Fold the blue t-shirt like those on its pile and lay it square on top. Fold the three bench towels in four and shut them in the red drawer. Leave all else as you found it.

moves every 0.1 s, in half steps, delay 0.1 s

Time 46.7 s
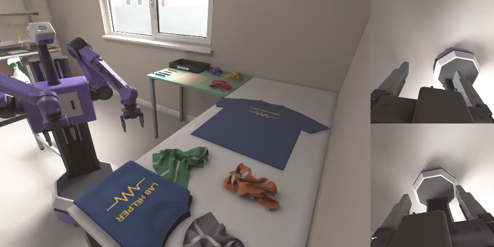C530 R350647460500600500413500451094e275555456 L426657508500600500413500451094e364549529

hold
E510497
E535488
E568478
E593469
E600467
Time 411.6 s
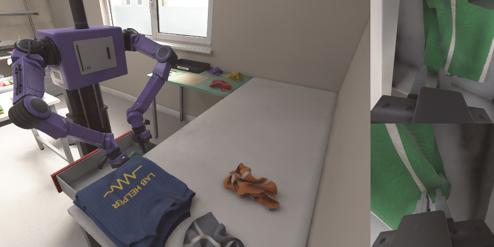C530 R434683436545586477577449461017e372576404 L450673472522597488415525546024e478556517

R485452509507502512503
R480446510506504511500e486464478
R480448510506504511500e485468481
R482456509505502509500
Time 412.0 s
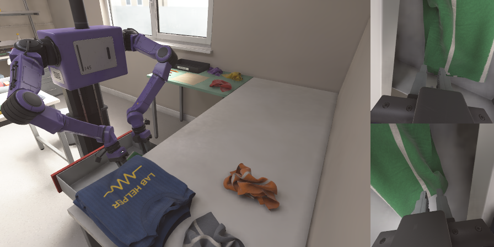C530 R431674438538590480579457457020e370569400 L450673472522597488415525546024e478556517

R488466507
R491482505501500504500
hold
hold
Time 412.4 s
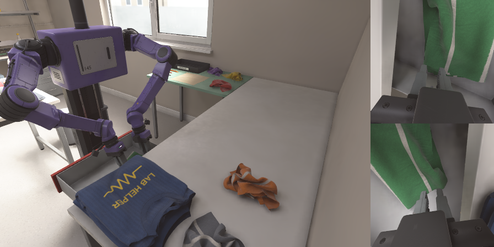C530 R429670439536592481580460456020e369566399 L450673472522597488415525546024e478556517

hold
R497490502502500503503 L497488502501500502500
R492478506505502506505 L492474506502502503503
R486460505506502511500 L488454507503502508500
R481450508508504517503 L484440512506502511503e521452517
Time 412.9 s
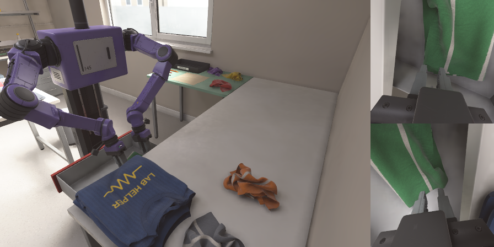C530 R428668440533593482581462455025e369563398 L449670472520597489415523547027e479553518

R476436506509504521500 L486426511505502514500e523448523
R472430504511504524503 L486418511507504515500e524442527
R475424497511504524500e481438485 L492418509507504512500e518438529
R478424492512504521503 L496424508506506511505e516446528
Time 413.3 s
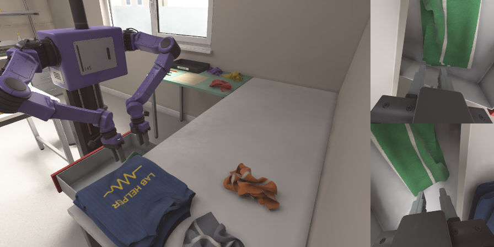C530 R424657440521597487584475452031e367553395 L447657474512599492414515549028e483543522

R480426480511506517500 L511432511506506508500e518452537
R482424471509506511500 L528434516505506506500
R479426460507506509500 L547436524505506506500
R479424453506506508504 L560438532504506505504
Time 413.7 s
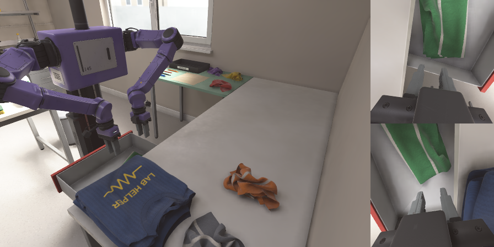C530 R420643437512599493584486448034e359544392 L450644477507600495415509553033e487534530

R478428446507506509500 L571444536504506505500
R479432443506506508500 L578448538504506502500e526466589
R482438441506506508500 L581452539505506504500
R486444443505506509503 L582454537505506504504
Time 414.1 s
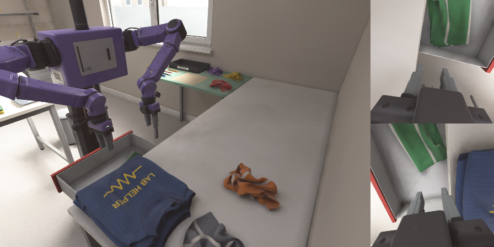C530 R416630427507600496583492444038e346537392 L462634483504600496417506556037e491527546

R491450443503506508500e457488503 L578460536
R497452444502504506500e465494504 L576462532
R502456440502502503500 L575466531501500502500
R509460437502500503500 L576468530502500503500
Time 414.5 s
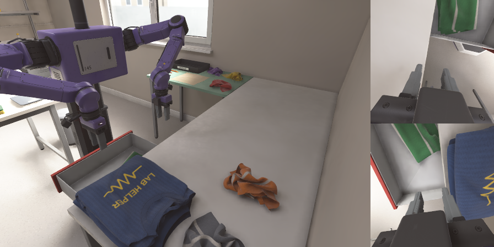C530 R415621417503600499581497442041e339535392 L476627489503600498419503558041e492524559

R517462434 L580470529
R524466433501500504503 L580472529504500502503e501506550
R528470435 L577478524e501508540
R527478441 L568482523
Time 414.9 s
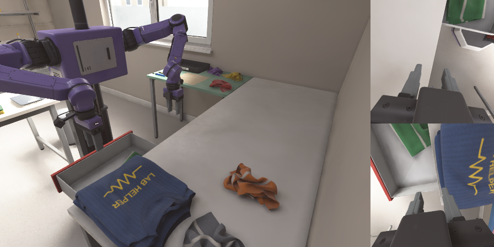C530 R418614405501600500581499442044e339533393 L490621494501600499419501558044e492525569

R522484453 L553488517501500502500
R514490466500500500500 L538490513
R508494481 L522494506
L510498503
